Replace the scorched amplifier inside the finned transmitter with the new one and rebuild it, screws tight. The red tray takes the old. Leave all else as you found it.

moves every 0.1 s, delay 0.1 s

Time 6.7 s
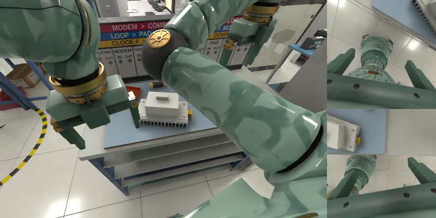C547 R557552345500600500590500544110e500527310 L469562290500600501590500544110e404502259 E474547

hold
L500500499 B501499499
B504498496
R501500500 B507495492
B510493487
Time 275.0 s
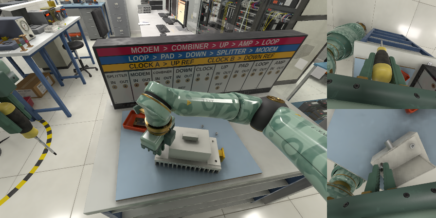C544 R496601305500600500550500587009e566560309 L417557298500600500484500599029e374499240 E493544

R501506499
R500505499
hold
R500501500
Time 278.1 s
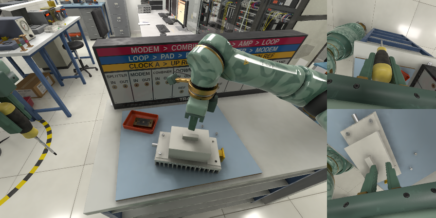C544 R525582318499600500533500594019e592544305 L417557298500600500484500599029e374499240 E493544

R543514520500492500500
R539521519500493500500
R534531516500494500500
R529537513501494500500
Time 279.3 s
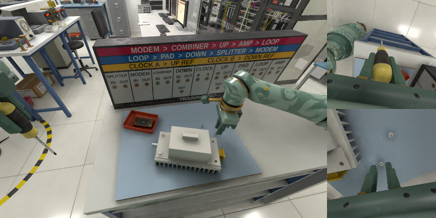C544 R556609332500600500514500599019e613553288 L417557298500600500484500599029e374499240 E493544

R499505499
R499511500
R499513500
R500511500
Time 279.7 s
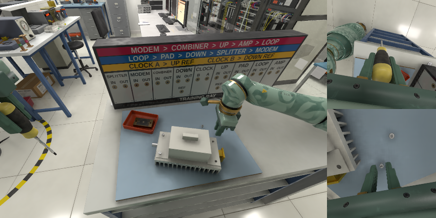C544 R556613332500600500514500599019e613554288 L417557298500600500484500599029e374499240 E493544

R500506499
hold
hold
R501500500500500500480
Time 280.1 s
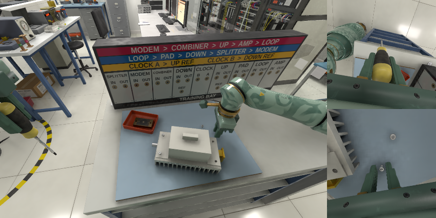C544 R556615332500600500514500599019e613556288 L417557298500600500484500599029e374499240 E493544

hold
hold
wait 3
R500495500
R500489499
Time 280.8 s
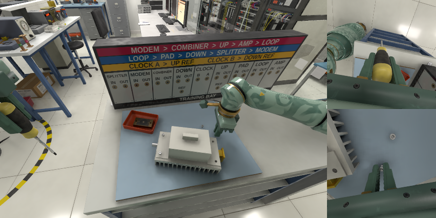C544 R556615332500600500514500599009e613556288 L417557298500600500484500599029e374499240 E493544

R498478495
R496469490
R493464482
R490465472
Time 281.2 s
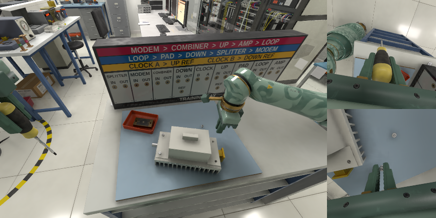C544 R555604329500600501514499599009e614552288 L417557298500600500484500599029e374499240 E493544

R486478462
R482491455
R481498452499500499500
R481501452
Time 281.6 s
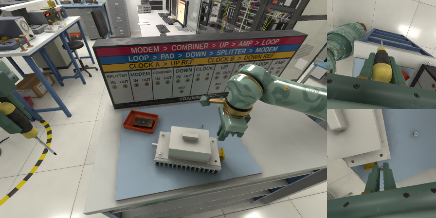C544 R548596313500600501514499599009e615549287 L417557298500600500484500599029e374499240 E493544

R485505461
R489509472
R494507485
hold
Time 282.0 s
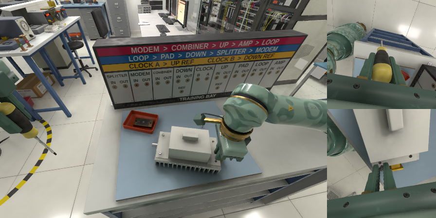C544 R542599298501600500514500599009e613552289 L417557298500600500484500599029e374499240 E493544

R500500499
hold
hold
R500503499
R501507499
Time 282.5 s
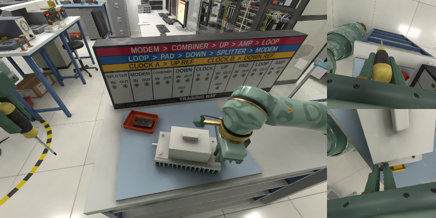C544 R542599298500600500514500599009e613553289 L417557298500600500484500599029e374499240 E493544

R501508500
R500507500
R500506500
R500505500
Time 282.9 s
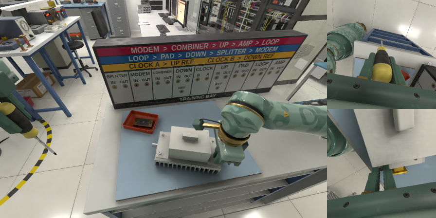C544 R542603298500600500514500599009e613554288 L417557298500600500484500599029e374499240 E493544

hold
hold
hold
R500502499
R500504499
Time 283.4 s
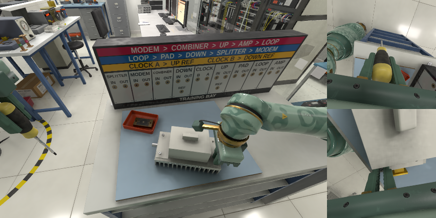C544 R542604298500600500514500599009e613555288 L417557298500600500484500599029e374499240 E493544

R500503499
hold
hold
R500500499500500500510
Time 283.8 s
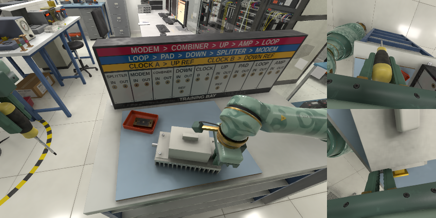C544 R542605298500600500514500599009e613556287 L417557298500600500484500599029e374499240 E493544

hold
hold
R500500500
R500497500
R500491500
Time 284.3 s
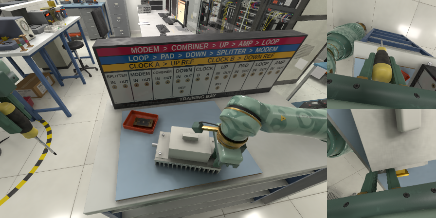C544 R542605298500600500514500599019e613556287 L417557298500600500484500599029e374499240 E493544

R500483504
R500475512500499500500
R501469524500497500500
R501467535500496500500
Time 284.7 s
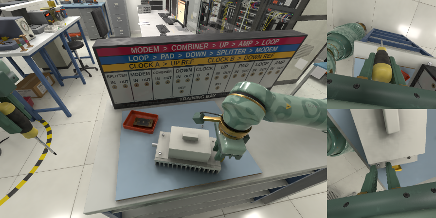C544 R542598300500600500514500599019e613552289 L417557298500600500484500599029e374499240 E493544

R500473543500495501500
R500485548500494501500
R501501548501494500500
R501520544501495500500
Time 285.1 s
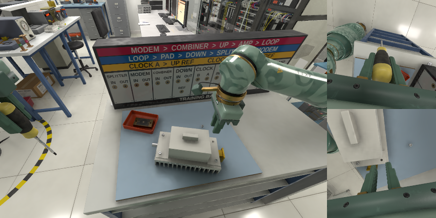C544 R542587321499600499505501600019e609545293 L417557298500600500484500599029e374499240 E493544

R500534538501496500500
R500541534501496500500
R500539529501497500500
R501533523501498500500
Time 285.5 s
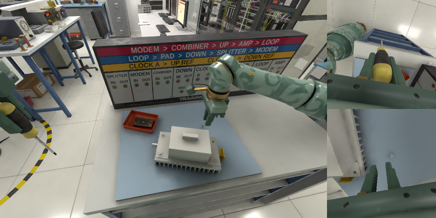C544 R542599335500600499499501600019e604549297 L417557298500600500484500599029e374499240 E493544

R501522514
R500511505501499500500
hold
hold
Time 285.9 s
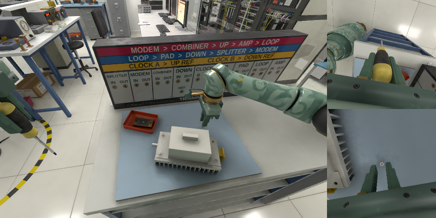C544 R543609342500600500497500600019e600554298 L417557298500600500484500599029e374499240 E493544

hold
R500507500
R501513500
R501514500501500499500
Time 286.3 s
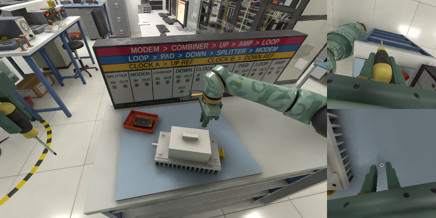C544 R543610342500600500497500600019e600554298 L417557298500600500484500599029e374499240 E493544

R500511500
R499506499
hold
hold
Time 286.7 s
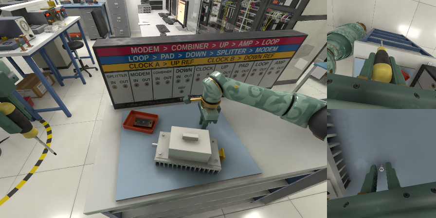C544 R543615342501600501497499600019e600557298 L417557298500600500484500599029e374499240 E493544

R500500500500500500480
hold
hold
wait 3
R500495499
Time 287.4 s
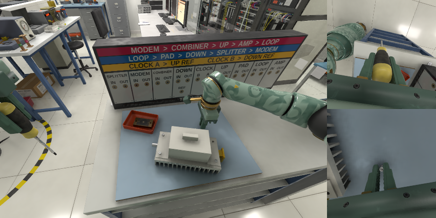C544 R543615342501600501497499600009e600557298 L417557298500600500484500599029e374499240 E493544

R501490498
R501482493
R502475485
R503471474
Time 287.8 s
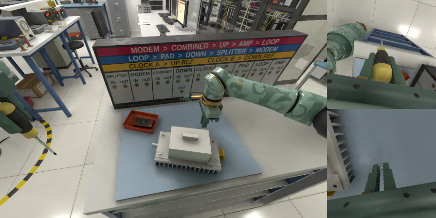C544 R543610340500600501497499600009e601555298 L417557298500600500484500599029e374499240 E493544

R503471465
R503475460
R504482459
R503495466
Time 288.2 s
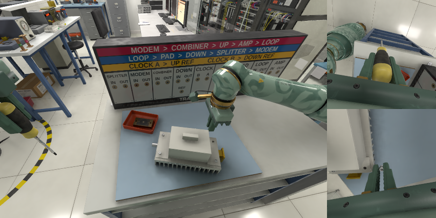C544 R544598325500600502497498600009e608550294 L417557298500600500484500599029e374499240 E493544

R502505475
R501507486
hold
hold
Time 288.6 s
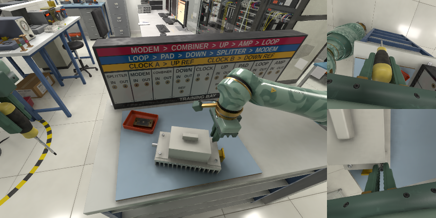C544 R545599317500600501497499600009e612550290 L417557298500600500484500599029e374499240 E493544

hold
R501503500
R502506500
R501507500
R500506500
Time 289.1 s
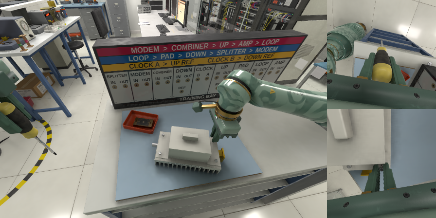C544 R545601317500600501497499600009e612551290 L417557298500600500484500599029e374499240 E493544

R500506500
R500505499
R500503499
hold
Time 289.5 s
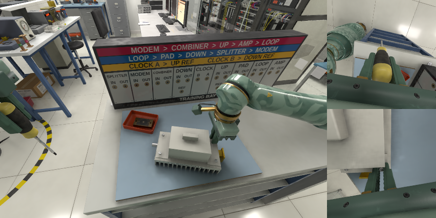C544 R545603317500600501497500600009e612552290 L417557298500600500484500599029e374499240 E493544

hold
hold
R501502500
R501504500
hold
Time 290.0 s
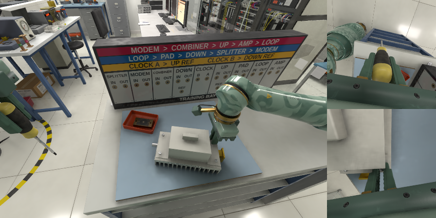C544 R545604317500600501497499600009e612553290 L417557298500600500484500599029e374499240 E493544

R500501500
R500500500
hold
R500499500
R500495500
R500490500
R500484500
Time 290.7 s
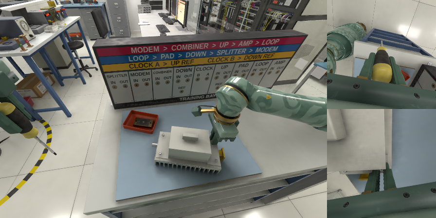C544 R545605317500600500497500600009e612553289 L417557298500600500484500599029e374499240 E493544

R500482500
R501487499
hold
hold
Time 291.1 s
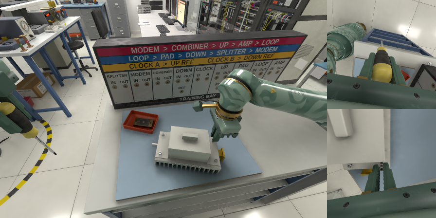C544 R545600317500600501497499600009e612551290 L417557298500600500484500599029e374499240 E493544

hold
hold
hold
R500504500
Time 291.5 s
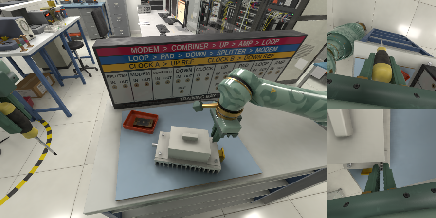C544 R545600317500600501497499600009e612550290 L417557298500600500484500599029e374499240 E493544

R499507500
R499508499
R500506499
R500505500
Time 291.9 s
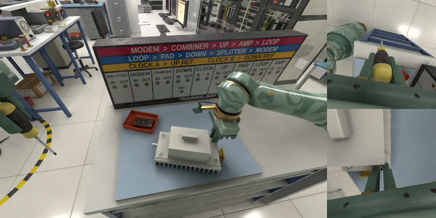C544 R545602317500600501497499600009e612552290 L417557298500600500484500599029e374499240 E493544

R501505500
hold
R500501499
hold
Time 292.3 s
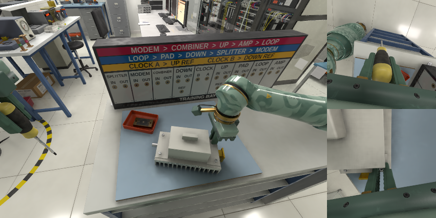C544 R545604317500600500497500600009e612553290 L417557298500600500484500599029e374499240 E493544

hold
R500502500
R500504500
hold
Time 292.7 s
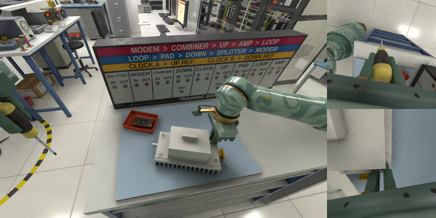C544 R545605317500600500497500600009e612553290 L417557298500600500484500599029e374499240 E493544

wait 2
R500497500
R500492500
R500486500
R500482500
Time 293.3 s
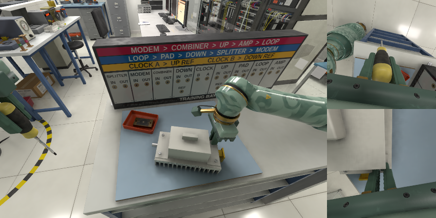C544 R545605316500600500497500600009e612553289 L417557298500600500484500599029e374499239 E493544

R501486500
hold
hold
hold
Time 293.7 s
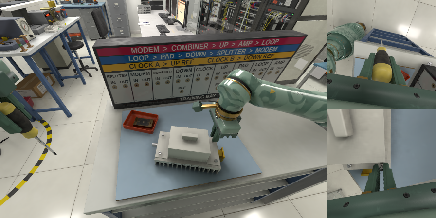C544 R545600317500600501497499600009e612551290 L417557298500600500484500599029e374499240 E493544

hold
hold
R500502500
R500504500
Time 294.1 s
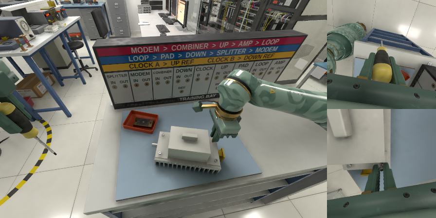C544 R545600317500600501497499600009e612551290 L417557298500600500484500599029e374499240 E493544

R500505500
R500505500
R500505500
R500505499
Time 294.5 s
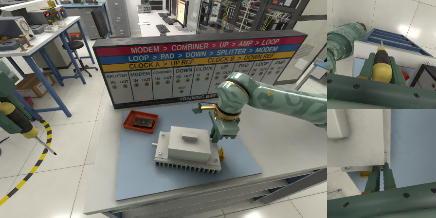C544 R545602317500600501497499600009e612552290 L417557298500600500484500599029e374499240 E493544

R500503499
hold
hold
R501502500
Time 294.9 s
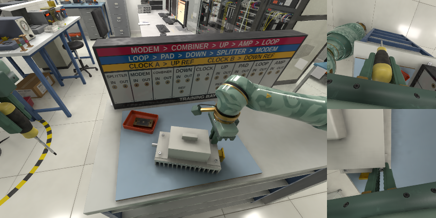C544 R545604317500600501497499600009e612553290 L417557298500600500484500599029e374499240 E493544

R501504499
R501504499
hold
hold
R501498499
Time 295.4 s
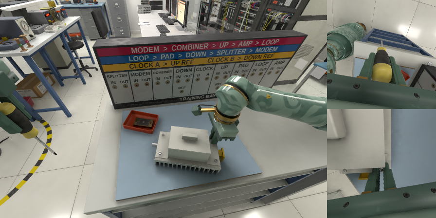C544 R545604317500600501497499600009e612553290 L417557298500600500484500599029e374499240 E493544

R501493499
R500488500
R500488499
R500492499
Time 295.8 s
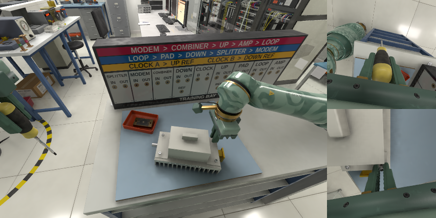C544 R545602317500600501497499600009e612552290 L417557298500600500484500599029e374499240 E493544

hold
hold
hold
R499503500
R499505500
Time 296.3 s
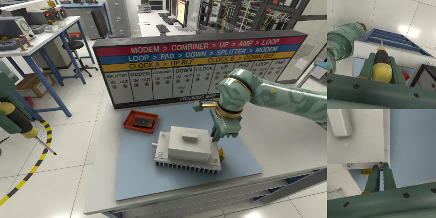C544 R545600317500600501497499600009e612551290 L417557298500600500484500599029e374499240 E493544

R499506499
R500506499
R500506499
R500505500
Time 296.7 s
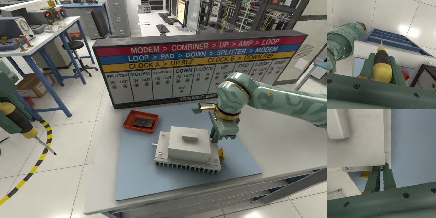C544 R545602317500600501497499600009e612552290 L417557298500600500484500599029e374499240 E493544

R500503500
hold
hold
hold
R500502499
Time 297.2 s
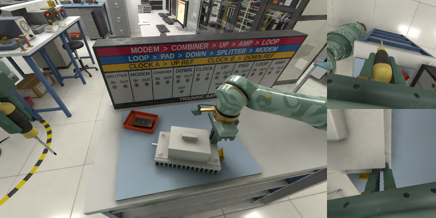C544 R545604317500600501497499600009e612553290 L417557298500600500484500599029e374499240 E493544

R500504499
hold
hold
R500501500500500500511
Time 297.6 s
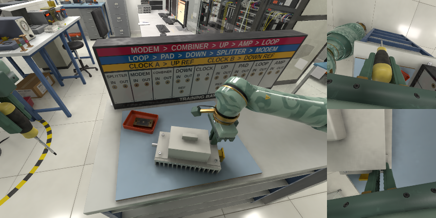C544 R545605317500600501497499600009e612553290 L417557298500600500484500599029e374499240 E493544

hold
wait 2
R500499499
R500493499
R500485500
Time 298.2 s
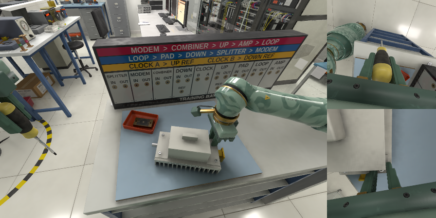C544 R545605317500600501497499600020e612553290 L417557298500600500484500599029e374499240 E493544

R500474500e501484503
R500464500
R499455501500500501500
R495451504499500503500
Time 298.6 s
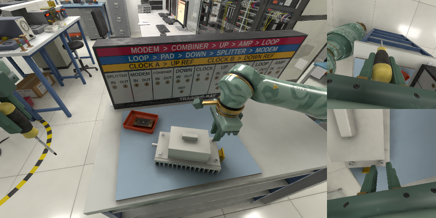C544 R545595317500600501497499600020e612548291 L417557298500600500484500599029e374499240 E493544

R485460514498499509500
R474472524498497515500
R469482529498497518500
R468488530498497519500
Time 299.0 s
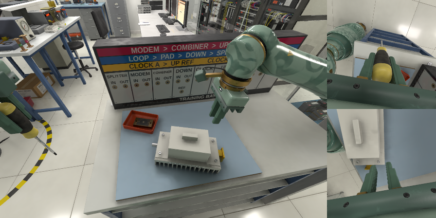C544 R540579321491600499496500600020e609542295 L417557298500600500484500599029e374499240 E493544

R468490530498497520500
R468489530497497520500
R468489530498498519500
R468491530498498519500
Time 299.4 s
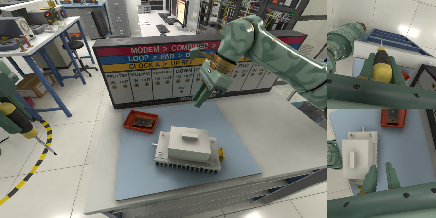C544 R525572336461592493490503599020e601547299 L417557298500600500484500599029e374499240 E493544

R469494528498497520500
R469499524498497520500
R470509519498498519500
R471519514498498519500
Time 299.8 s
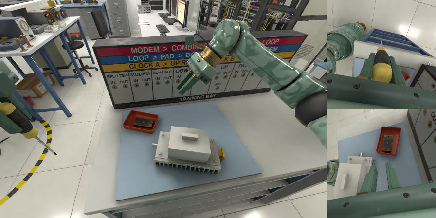C544 R511569348437577488484503599020e591553304 L417557298500600500484500599029e374499240 E493544

R473532506498498519500
R475541500498498519500
R479539497498499516500
R485531497499499511500
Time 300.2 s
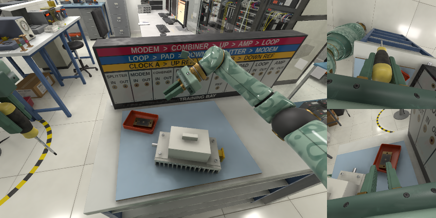C544 R500581351419556482480501598020e583567302 L417557298500600500484500599029e374499240 E493544

R492518498500500506500
hold
hold
hold
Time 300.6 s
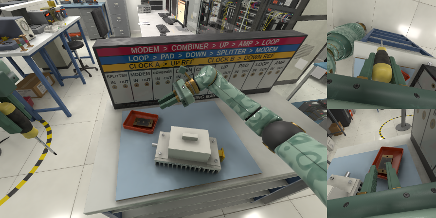C544 R495590351414547481479500598020e580574300 L417557298500600500484500599029e374499240 E493544

B500499500
B500492500
B501479500
B502465500
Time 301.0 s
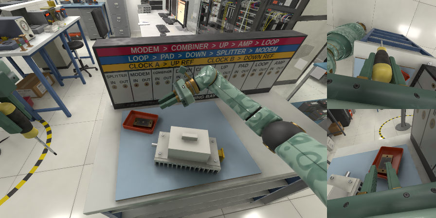C544 R496590351414547481479500598020e581574300 L417557298500600500484500599029e374499240 E493544

B503454500
B503449500
B503449501
B503453501
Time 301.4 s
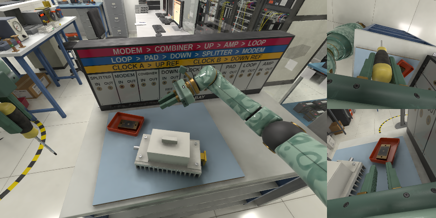C544 R495590351414547481479500598020e580574299 L417557298500600500484500599029e373499240 E493544

B502462500
B502475499
B501489500
hold
